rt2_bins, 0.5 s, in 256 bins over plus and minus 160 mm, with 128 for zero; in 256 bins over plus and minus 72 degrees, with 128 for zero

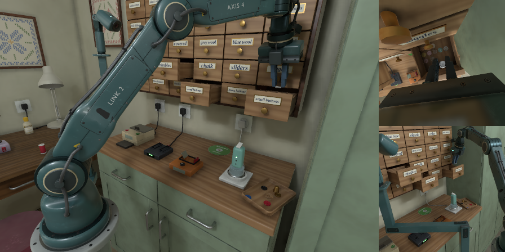R 589 134 372, 33 20 -92, 60 -80 4, 16. Camera 158 -393 443, 24 91 -34, 97 -25 2

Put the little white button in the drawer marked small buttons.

0 130 133 100 128 132 133 227
